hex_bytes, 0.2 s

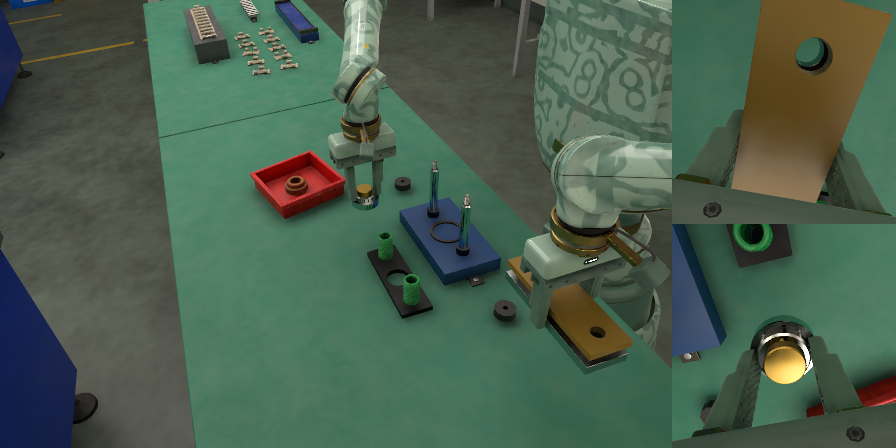R 5 582 826, 0 100 -1, -95 -1 -31, 39. L 242 534 464, 0 100 1, -95 1 -30, 56. Base. Camera 687, -5 62 78, 100 8 0

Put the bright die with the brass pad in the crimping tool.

99471679B800800800FEE800800800800800800963800800800
